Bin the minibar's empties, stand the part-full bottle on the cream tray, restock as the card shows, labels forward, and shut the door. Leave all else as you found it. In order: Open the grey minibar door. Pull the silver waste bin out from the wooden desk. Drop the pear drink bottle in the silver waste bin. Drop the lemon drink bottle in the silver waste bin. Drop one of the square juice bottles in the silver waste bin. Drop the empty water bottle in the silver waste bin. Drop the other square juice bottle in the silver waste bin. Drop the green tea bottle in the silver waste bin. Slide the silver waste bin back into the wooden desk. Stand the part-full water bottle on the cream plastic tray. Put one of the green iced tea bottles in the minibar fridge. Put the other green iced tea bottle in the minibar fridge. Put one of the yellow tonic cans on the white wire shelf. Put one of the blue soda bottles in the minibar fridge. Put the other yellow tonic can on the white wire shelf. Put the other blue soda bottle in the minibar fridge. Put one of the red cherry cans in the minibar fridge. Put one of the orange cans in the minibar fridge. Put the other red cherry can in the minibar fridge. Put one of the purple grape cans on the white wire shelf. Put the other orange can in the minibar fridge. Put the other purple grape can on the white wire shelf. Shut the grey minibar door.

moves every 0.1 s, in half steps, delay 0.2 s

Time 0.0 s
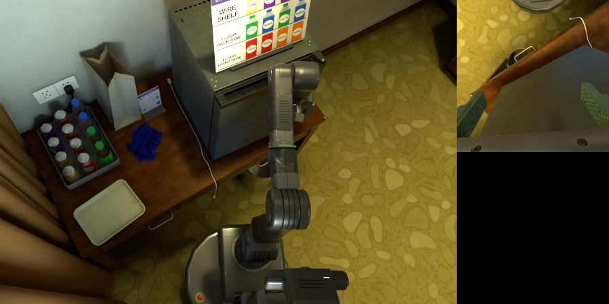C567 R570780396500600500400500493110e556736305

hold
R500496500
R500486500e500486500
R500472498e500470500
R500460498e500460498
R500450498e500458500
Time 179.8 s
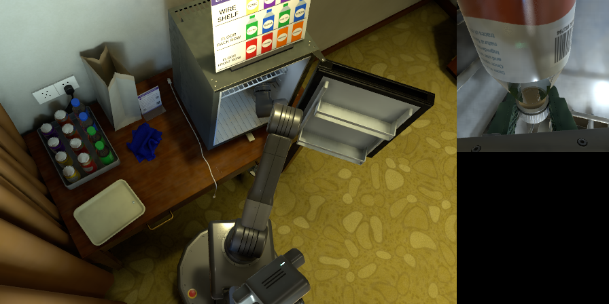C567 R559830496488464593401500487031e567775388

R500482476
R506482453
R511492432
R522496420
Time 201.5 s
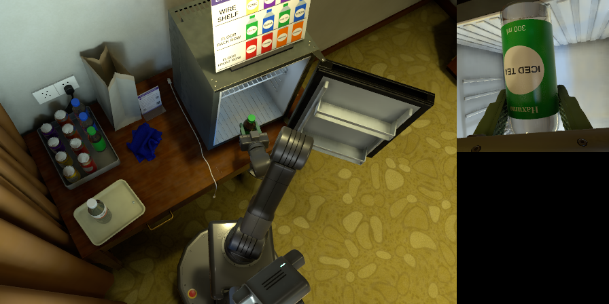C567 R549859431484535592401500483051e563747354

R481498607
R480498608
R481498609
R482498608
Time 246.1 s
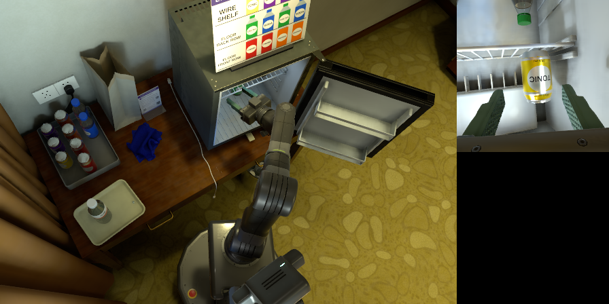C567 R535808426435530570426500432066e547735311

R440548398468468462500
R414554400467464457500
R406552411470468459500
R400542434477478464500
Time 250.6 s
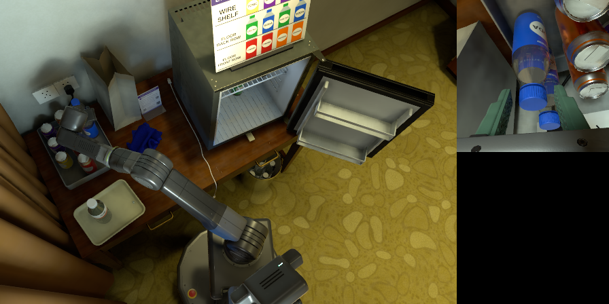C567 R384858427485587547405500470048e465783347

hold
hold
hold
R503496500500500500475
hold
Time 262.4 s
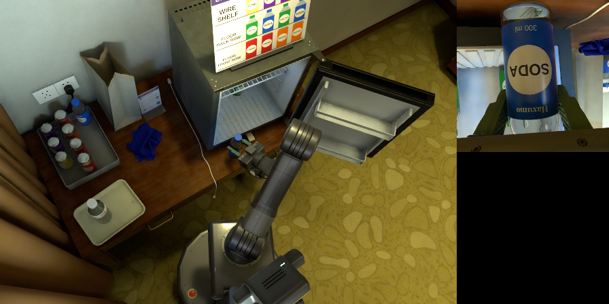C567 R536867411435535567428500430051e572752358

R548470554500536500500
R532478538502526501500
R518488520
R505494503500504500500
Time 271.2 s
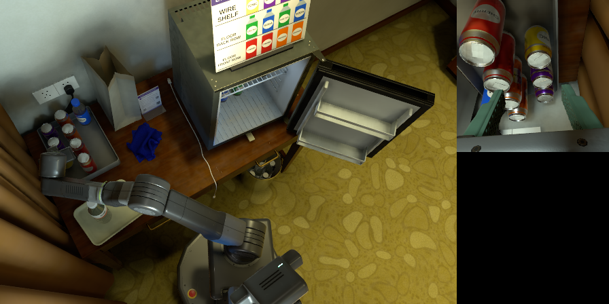C567 R367854382480586546409500459065e460779324

R497556508
R500528503
R503508500500500500500
hold
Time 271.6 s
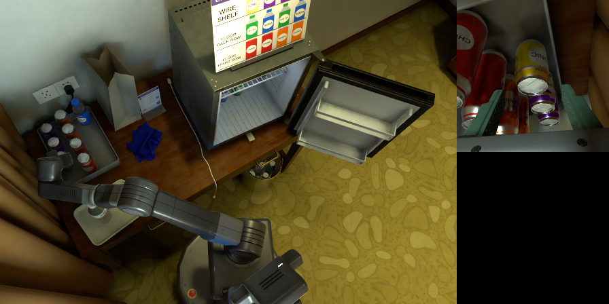C567 R365870384481587546407500462065e456786325

hold
hold
hold
R502498501
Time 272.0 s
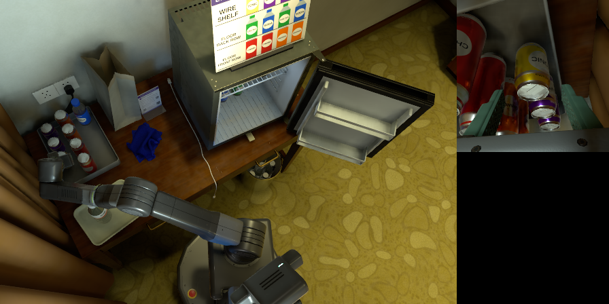C567 R365870384481587546407500462065e456786325

R503498502
hold
hold
hold
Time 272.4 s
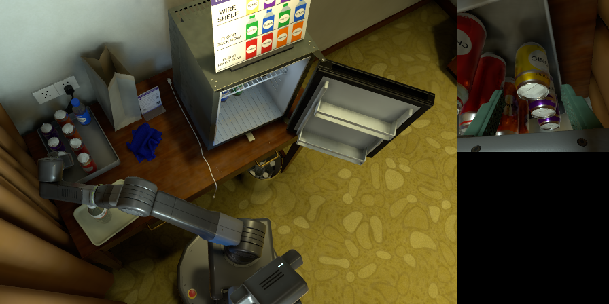C567 R365870384481587546407500462065e456786325

R499514509
R494530518
R493544524
R491548526
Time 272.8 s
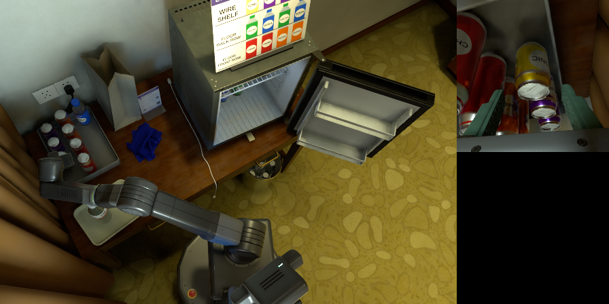C567 R364872386481587546407500462065e454789327

R494544523
R494530518
R499514509
hold
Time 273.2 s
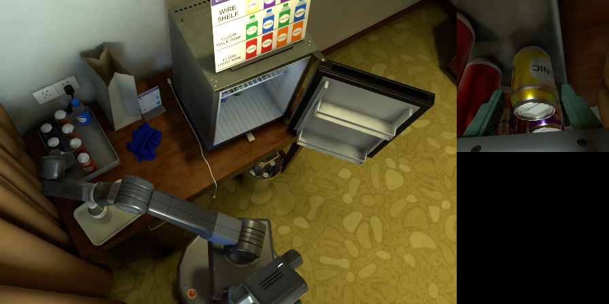C567 R362882391481587546407500462065e451796330

R501498498
hold
R501498498500500500481
hold
hold
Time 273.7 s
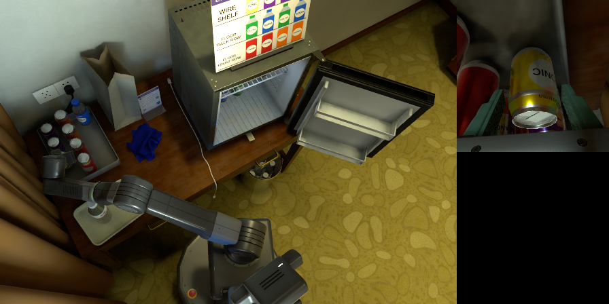C567 R362883391481587546407500462065e451797330

hold
hold
hold
hold
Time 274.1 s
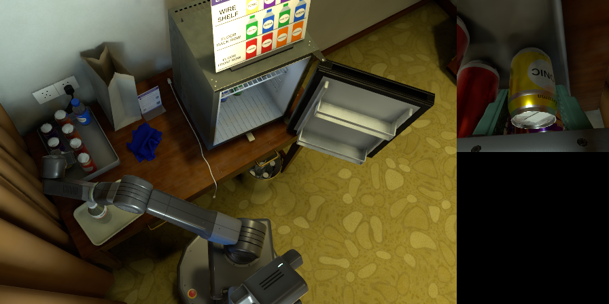C567 R362883391481587546407500462051e451797330

hold
R503476500
R503452500
R503422500
R501406498
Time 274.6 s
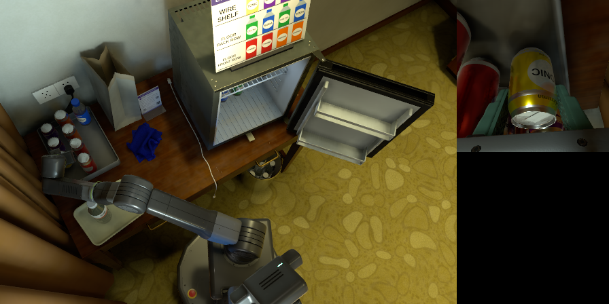C567 R362879392481587546407500462051e452794330

R501394498
R504392498
R508400496502498501500
R517414493502494501500
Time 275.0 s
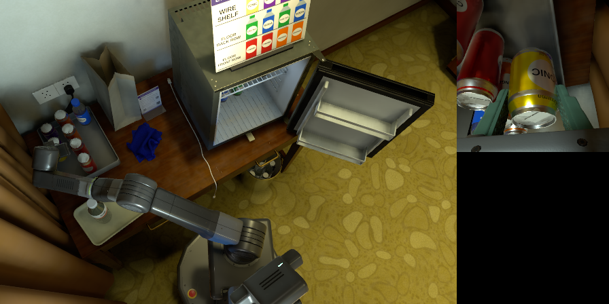C567 R362857391481587546407500462051e456787329

R546440481500486500500
R579466468500476500500
R606478455500468500500
R619482450498464499500
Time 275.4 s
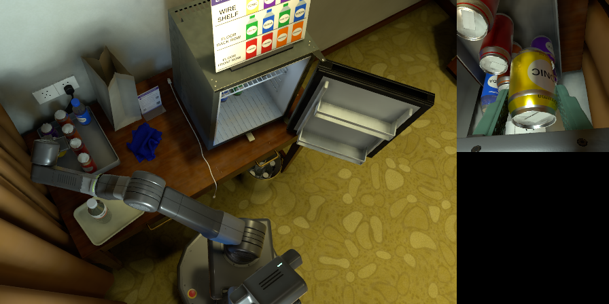C567 R371844387476586544412500452051e468771326

R624488453498464499500
R627492463498466499500
R630494472498468499500
R632494483500470497500
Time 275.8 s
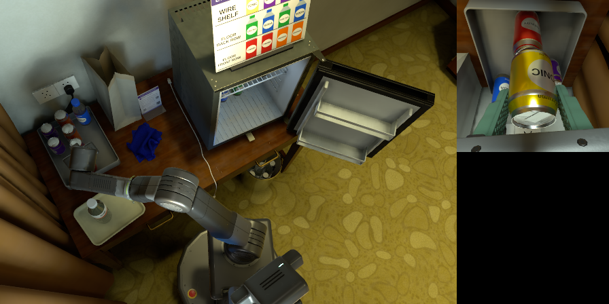C567 R397842378465586536428500431051e492750321

R633496492500472497500
R633498499500472497500
R633500506500474497500
R634502512500476497500
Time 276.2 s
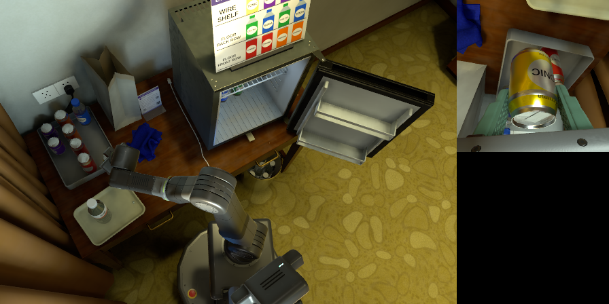C567 R426841375458587527445500416051e516740317

R633502513500478497500
R633502516498478496500
R633502516498478496500
R632504518500476497500
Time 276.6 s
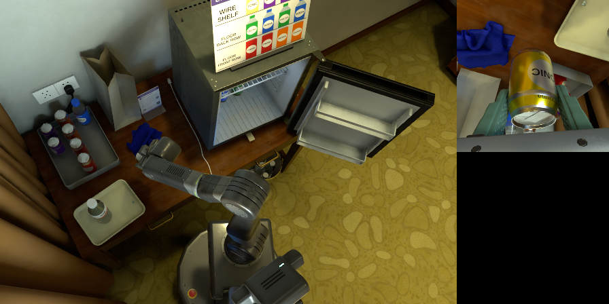C567 R455841378455587519461500408051e534735313

R632504518500476497500
R632506518500476497500
R631512519498472499500
R627522524498468499500
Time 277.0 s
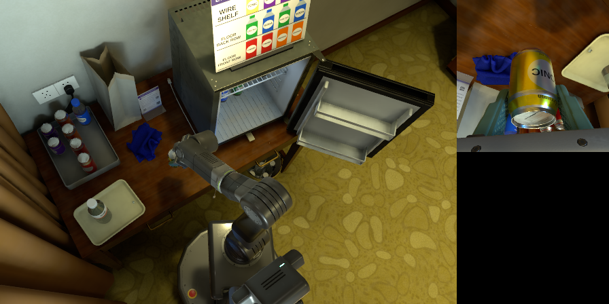C567 R483843381453588511478501402051e544735308

R622538532500464497500
R614554537500460497500
R596574541498452499500
R578592546499448502500
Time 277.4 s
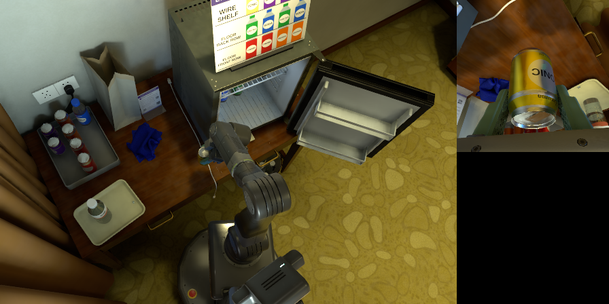C567 R509850387452588499504501400051e542735319

R563604550498446503500
R552606547498448503500
R536594535499460502500
R522574521500474500500
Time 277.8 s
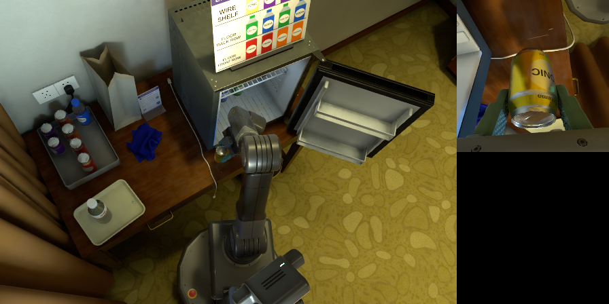C567 R524872397455587479543500410051e541746354

R510548507503488500500
R504528501503496500500
R501510498
R500502500
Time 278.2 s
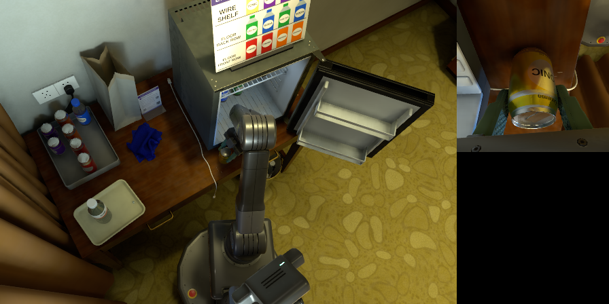C567 R527884400458587474553501415051e541753367

hold
hold
R500498500
hold
hold
